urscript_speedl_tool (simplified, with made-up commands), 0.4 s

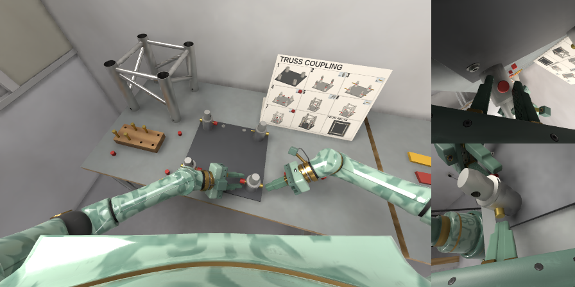R 193 586 193, -77 62 -16, 22 50 84, 0. L 87 587 217, 89 44 16, 19 -65 74, 31. Base. Head 0 57. Camera 635, 0 84 54, 100 0 0

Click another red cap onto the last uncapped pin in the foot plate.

right: speedl(in_tool([-0.019, 0.000, -0.017, 0.00, 0.00, 0.00]), a=5)
right: rq_move(255)
left: speedl(in_tool([0.007, 0.001, -0.029, -0.01, 0.01, -0.01]), a=5)
left: rq_move(184)
set_base([0.000, 0.000, 0.000])
set_head([0.00, 0.00])
